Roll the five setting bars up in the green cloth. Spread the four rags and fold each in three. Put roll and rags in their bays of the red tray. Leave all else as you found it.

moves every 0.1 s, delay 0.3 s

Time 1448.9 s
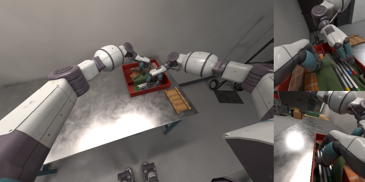C554 R530654373481591464402478496019t521531653i523587656m509554592e633575316 L520649405522594475407513466000t520452651i525434653m508444579e431580316 E486554

R505501500502497498500t500501500
R506501501503497498500
R507502501503496497500
R508502501503495496500
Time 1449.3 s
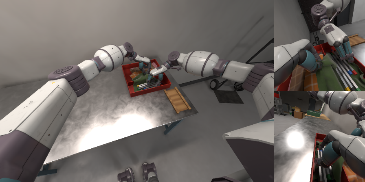C554 R532653374483592464402480495023t521528653i522589655m509554593e633575316 L520649405522594475407513466000t520452651i525434653m508444579e431580316 E486554

R508502501504495496500
R508502501504495496500
R508502501504494496500
R508502501504494496500
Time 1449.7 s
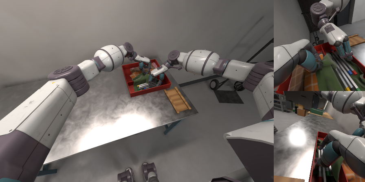C554 R535654374487594467402483489023t521529653i522589655m509554593e633574317 L520649405522594475407513466000t520452651i525434653m508444579e431580316 E486554

R507502500504495496500
R507502500503496496500
R506501500502496497500
R505501501502497497500
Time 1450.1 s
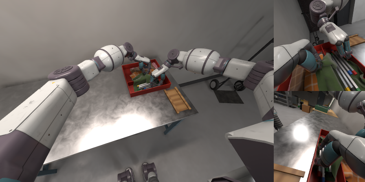C554 R539655375496596473403490480022t521529653i522589655m509554593e633572317 L520649405522594475407513466000t520452651i525434653m508444579e431580316 E486554

R503501500502498498500
Re500495502
R501500500
hold
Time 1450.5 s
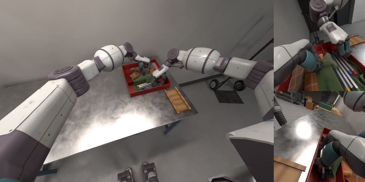C554 R542656375502597476404495474022t521529653i522589655m509554593e633571318 L520649405522594475407513466000t520452651i525434653m508444579e431580316 E486554

hold
hold
hold
R501496501501501499500t500496500i499504500
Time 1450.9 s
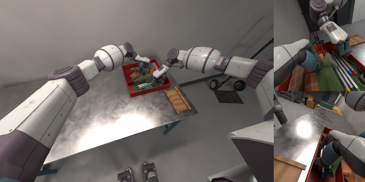C554 R542656375503597477404497473022t521529653i522589655m509554593e634570318 L520649405522594475407513466000t520452651i525434653m508444579e431580316 E486554

R503492501503503498500t500493500i499507500
R504487501504505498500t500489500i499510500
R505486502505506497500t500488500i499511500
R504487502504505497500t501488500i500511500
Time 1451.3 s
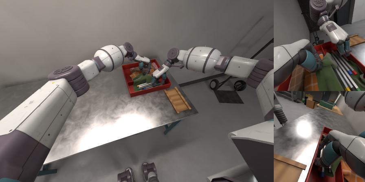C554 R542655375503598478403498474025t521527653i522590655m509554593e634570318 L520649404522594475407513466000t520452651i525434653m508444579e431580316 E486554

R504490501503504498500t500488500i500511500
R505495501502504498500t500489500i500510499
R508497501502505498500t500489500i500510499
R510497501502506497500t500489500i500511500
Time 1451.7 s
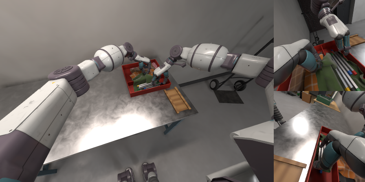C554 R544650376506598484402503481043t521515653i521602655m509554593e638566315 L520649405522594475407513466000t520452651i525434653m508444579e431580317 E486554

R512496501502508496500t500488500i500511500
R514495501502509495500t500489500i500510500
R515495501503510494500t500489499i500509498
R516495501503511494500
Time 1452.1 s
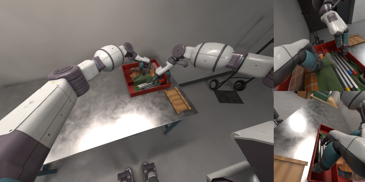C554 R548648376509599486401507489066t521499653i521618655m509554593e642563312 L520649405522594475407513466000t520452651i525434653m508444579e431580316 E486555

R516495502503512494500i500504499
R517495502503512494500
R517494502503512493500e509488491
R516495502503512493500
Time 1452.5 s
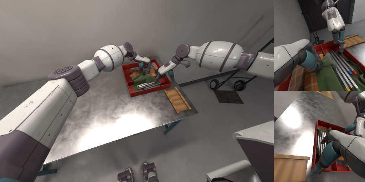C554 R555646377515598488401516505084t521487652i521628653m509554593e646560308 L520649405522594475407513466000t520452651i525434653m508444579e431580316 E486554

R515495502503512493500
R514496501503511493500
R514495502503511494500
R512496502502510495500
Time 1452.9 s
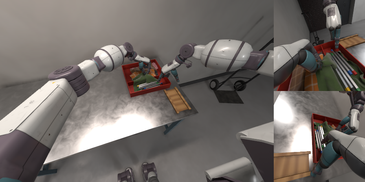C554 R562644378522597488406524523085t521487652i521630653m509554593e650556304 L520649405522594475407513466000t520452651i525434653m508444579e431580316 E486554

R510498502502509495500
R508498502502508495500
R507499501501507496500
R506500501501506497500
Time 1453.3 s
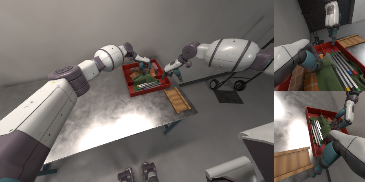C554 R568643379528595487413531538085t521486652i521630653m509554593e653554301 L520649405522594475407513466000t520452651i525434653m508444579e431580316 E486554

R505502501501505497500
R504505501501505497500
R503507501501505498500
R503509501501504498500
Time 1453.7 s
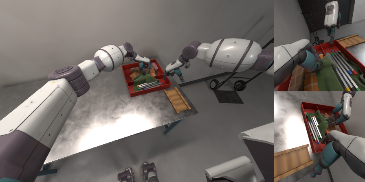C554 R571642379532594486419535547085t521486652i521630653m509554593e654553300 L520649405522594475407513466000t520452651i525434653m508444579e431580316 E486554

R503510500500503498500
R502510500500502499500
R501510500
R501509500501501500500
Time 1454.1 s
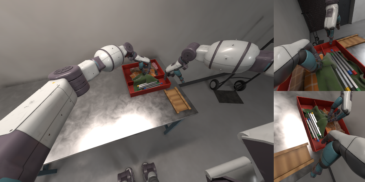C554 R572645380534593485423537553085t521486652i521630653m509554593e653554300 L520649405522594475407513466000t520452651i525434653m508444579e431580316 E486554

R500510500
R500510500
R500511500e498501503
R500511500e498501503
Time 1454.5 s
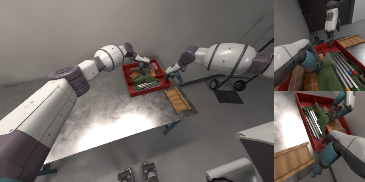C554 R573649380534593484425537555085t521486652i521630653m509554593e653555301 L520649405522594475407513466000t520452651i525434653m508444579e431580316 E486554

R499510500e498501503
R499507499
R500504499
hold
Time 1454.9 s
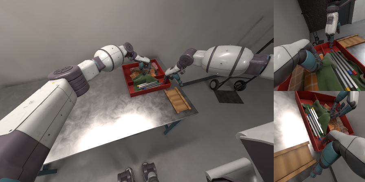C554 R573654379534593484425537555085t521486652i521630653m509554593e652555301 L520649404522594475407512466000t520452651i525434653m508444579e431580316 E486554

R500501500
hold
hold
R499500500
R498500499
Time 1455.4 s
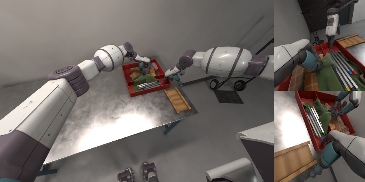C554 R573655379534593485425537555085t521486652i521630653m509554593e652556302 L520648405522594475407513466000t520452651i525434653m508444579e431580316 E486554

R496500498
R495500498
R495500498
R494500497
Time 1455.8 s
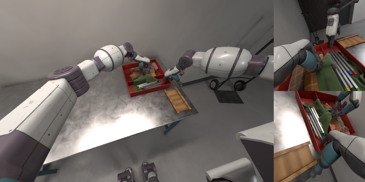C554 R572656379534593485425537555085t521486652i521630653m509554593e652556302 L520649404522594475407513466000t520452651i525434653m508444579e431580316 E486554

R494501497
R495501498
R495500498i501500500
R495500498
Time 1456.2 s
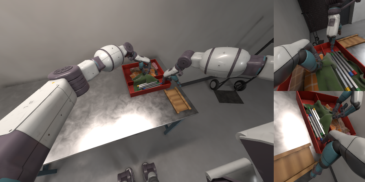C554 R570655378534593485425537555085t521486652i521629653m509554593e651556302 L520649404522594475407513466000t520452651i525434653m508444579e431580316 E486554

R495500497
R495500497
R494500498
R494500498i500501500
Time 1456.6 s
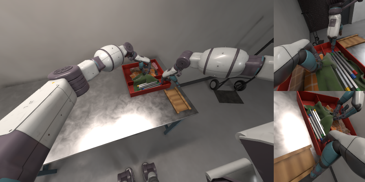C554 R568656377534593485425537555085t521487652i522629653m509554593e651557303 L520649404522594475407513466000t520452651i525434653m508444579e431580316 E486554

R494500498
R494500497
R494500497
R494500498
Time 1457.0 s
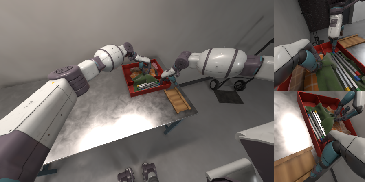C554 R566656376534593485425537555085t521487652i522629653m509554593e650557304 L520649404522594475407513466000t520452651i525434653m508444579e431580316 E486554

R494500498
R494500498
R495500498
R496500499
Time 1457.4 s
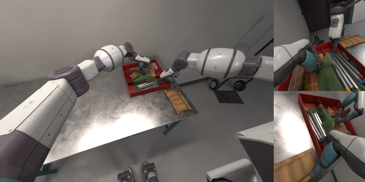C554 R563656375534593485425537555085t521487652i521630653m509554593e649558304 L520649404522594475407513466000t520452651i525434653m508444579e431580316 E486554

R497500499i501501500
R497500499
R498500499
hold
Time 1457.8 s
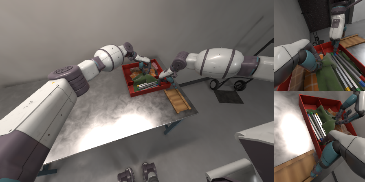C554 R561656374534593485425537555085t521487652i521630653m509554593e649558305 L520649404522594475407513466000t520452651i525434653m508444579e431580316 E486554

hold
hold
R501500500
R503499501
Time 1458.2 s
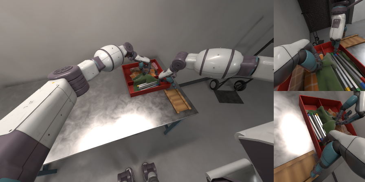C554 R560656374534593485425537555085t521487652i522630653m509554593e649558305 L520649404522594475407513466000t520452651i525434653m508444579e431580316 E486554

R505498501
R506497502i499500500
R506496502
R505495502
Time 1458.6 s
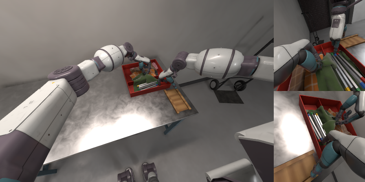C554 R561655374534593484425537555085t521487652i522630653m509554593e649558305 L520649404522594475407513466000t520452651i525434653m508444579e431580316 E486554

R504493501
R503490500
R503487500
R503485501
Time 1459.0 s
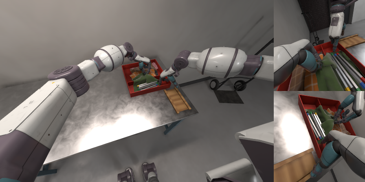C554 R563654375534593485425537555085t521487652i522629653m509554593e650557304 L520649404522594475407513466000t520452651i525434653m508444579e431580316 E486554

R502487501
R501490501
R501495500
hold
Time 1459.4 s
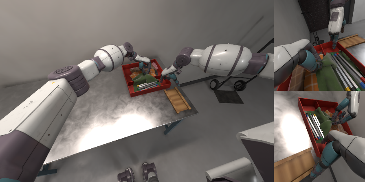C554 R565648375534593485425537555085t521486652i521629653m509554593e651556303 L520649405522594475407513466000t520452651i525434653m508444579e431580316 E486554

R500500500
hold
R499500500
R498501499498503500500
R497502499497507500500
R496502499496511500500e495498507
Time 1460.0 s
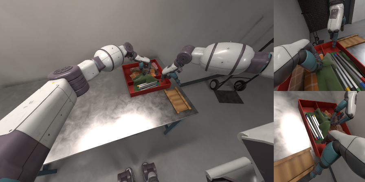C554 R565646375534593485425537555085t521486652i521629653m509554593e652555302 L520649404522594475407513466000t520452651i525434653m508444579e431580316 E486554

R495502499496513500500
R494502499495515500500
R493503498494516500500
R492503499494516500500
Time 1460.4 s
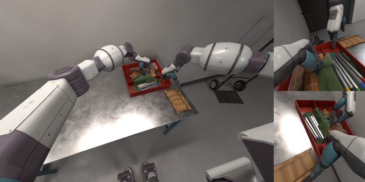C554 R564647374533592478430539560085t521486652i521629653m509554593e651555304 L520649404522594475407512466000t520452651i525434653m508444579e431580316 E486554

R492503499495516500500
R493504500495514500500
R493504500496512500500
R494505500497509500500
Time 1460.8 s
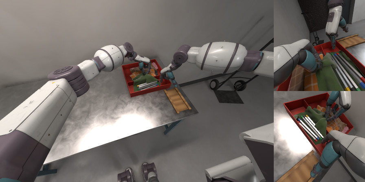C554 R561648373526590464445544570085t521486652i521629653m509554593e648556307 L520649404522594475407513466000t520452651i525434653m508444579e431580316 E486554

R496505499498506499500
R498506499
R499506500500501500500
R499506500
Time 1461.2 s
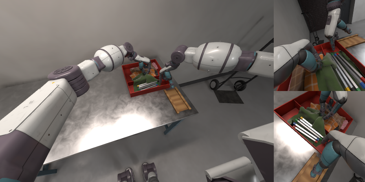C554 R557649373518587454458549576085t521486652i521629653m509554593e646558309 L520649404522594475407512466000t520452651i525434653m508444579e431580316 E486554

R498506499
R498506499
R499506499
R500505500
